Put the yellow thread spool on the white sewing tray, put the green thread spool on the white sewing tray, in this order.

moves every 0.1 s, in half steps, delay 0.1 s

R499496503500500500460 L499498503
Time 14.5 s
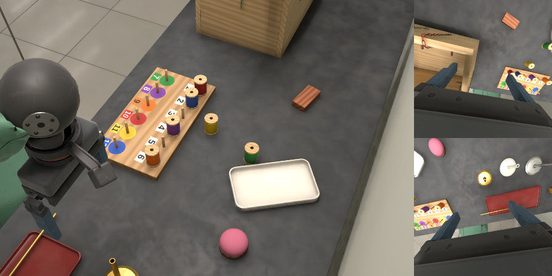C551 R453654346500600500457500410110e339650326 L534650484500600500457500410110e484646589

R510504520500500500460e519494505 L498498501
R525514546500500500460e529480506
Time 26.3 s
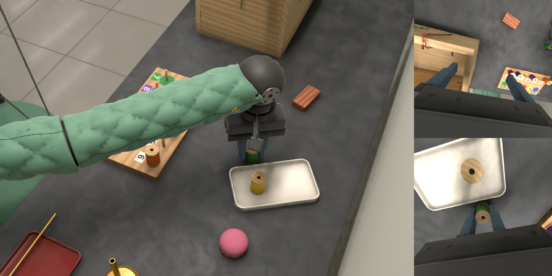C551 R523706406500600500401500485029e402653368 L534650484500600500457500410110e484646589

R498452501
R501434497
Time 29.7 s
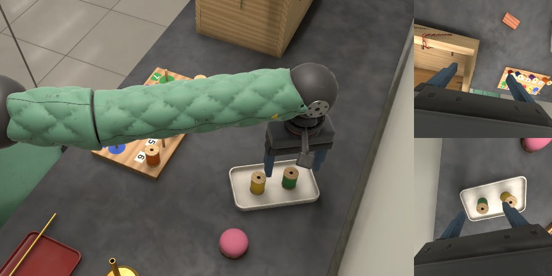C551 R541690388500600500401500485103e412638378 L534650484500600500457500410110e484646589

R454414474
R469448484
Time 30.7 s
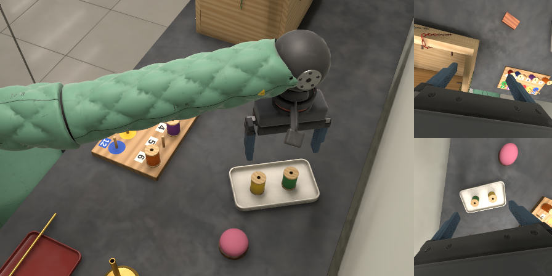C551 R534675384500600500401500485110e407634371 L534650484500600500457500410110e484646589

hold
L497496499
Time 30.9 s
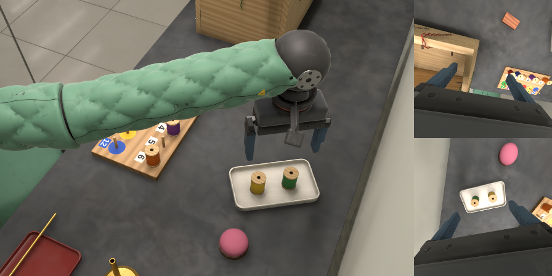C551 R534676385500600500401500485110e408634371 L534651485500600500457500410110e484646589

hold
hold
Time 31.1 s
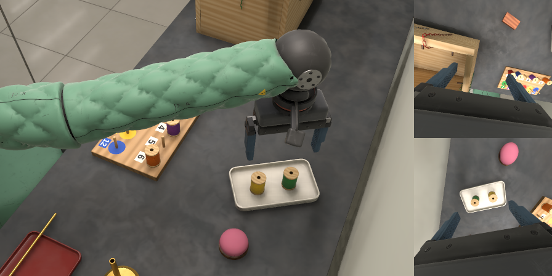C551 R534676385500600500401500485110e408634371 L534651485500600500457500410110e484646589

hold
hold
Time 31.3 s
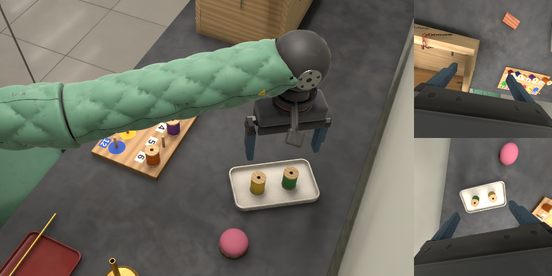C551 R534676385500600500401500485110e408634371 L534650484500600500457500410110e484646589

hold
hold
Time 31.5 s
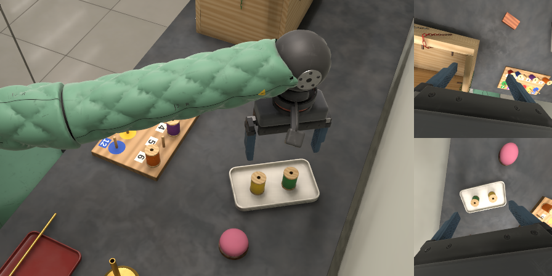C551 R534676385500600500401500485110e408634371 L534650485500600500457500410110e484646589

done
